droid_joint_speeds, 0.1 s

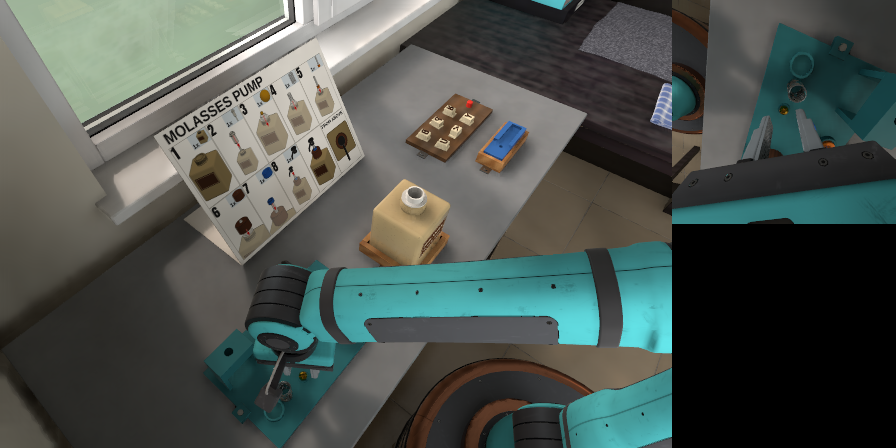R joints -41 -9 122 0 67 86, 422 310 55, 0 -1 -100, 71 71 0, 34. Camera 217 403 725, 47 -38 -79, -63 -78 0

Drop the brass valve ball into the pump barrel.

[0.00, 0.04, 0.08, 0.00, -0.12, 0.00, 0.69]
